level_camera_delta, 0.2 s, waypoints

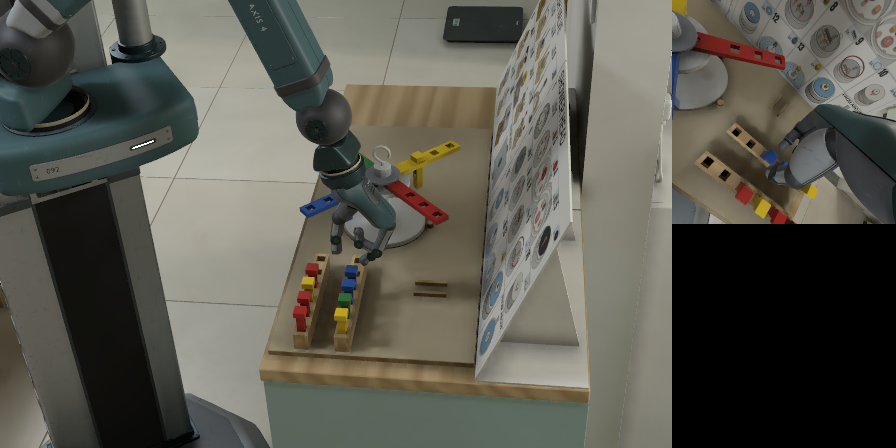R -37 955 1242, -39 92 3, 91 39 -15, 15, tips 15 26 124, 15 69 126, 6 43 74. Base. Camera 1061, -4 59 81, 100 6 0

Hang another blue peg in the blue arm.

R499529500500500499501t500500500i500500500m500500500 B500500500
